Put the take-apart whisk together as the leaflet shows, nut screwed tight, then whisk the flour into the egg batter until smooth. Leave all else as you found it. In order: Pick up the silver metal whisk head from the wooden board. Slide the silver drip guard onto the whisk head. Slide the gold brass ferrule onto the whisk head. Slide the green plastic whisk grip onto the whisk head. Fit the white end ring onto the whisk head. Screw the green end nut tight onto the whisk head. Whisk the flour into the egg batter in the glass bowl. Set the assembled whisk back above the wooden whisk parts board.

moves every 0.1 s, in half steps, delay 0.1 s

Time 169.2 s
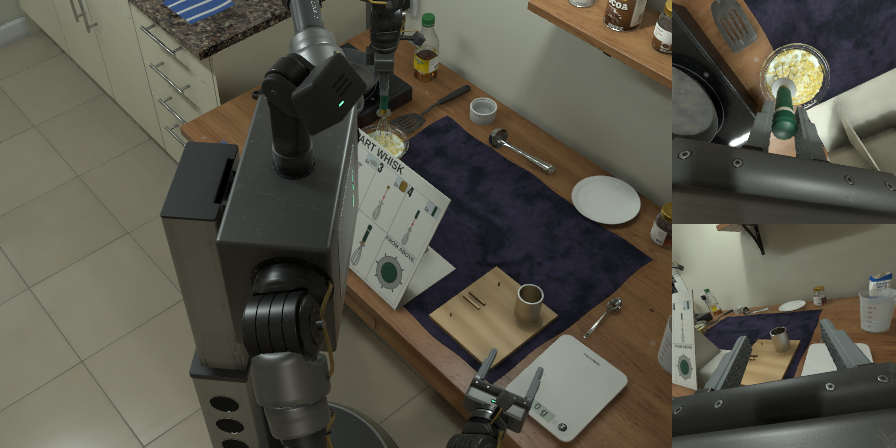C548 R578839472548502588588500452080e493827373 L520838675500600499494499400024e474735653

L511494392
L596498435
L608504531e583534529
L552506606e551526517
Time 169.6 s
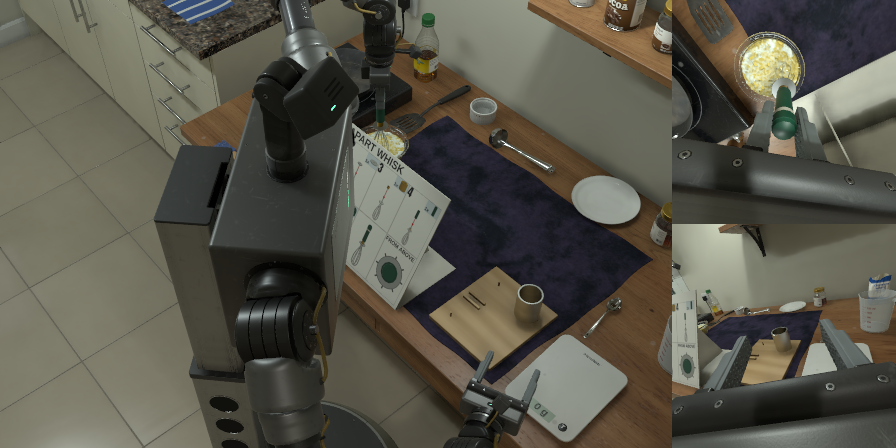C548 R577839471548501588588500452080e493827373 L524836659500600501493501400024e470733652

L453500595e480492494
L383496528e423468475
L408494436e422470473
L487494383e471490489
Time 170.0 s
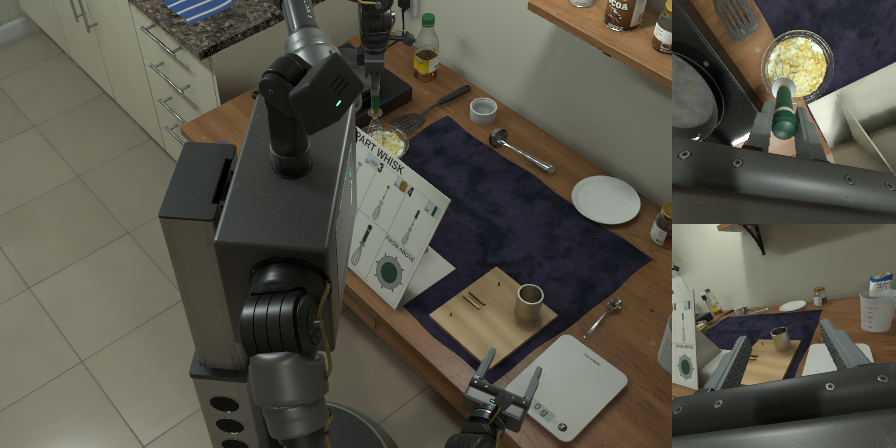C548 R576838472548501588588500452080e493827373 L513837669501600500494500400024e466732651

L579498426e544516515
L619502512e586534530
L564504590e559524520
L470504610
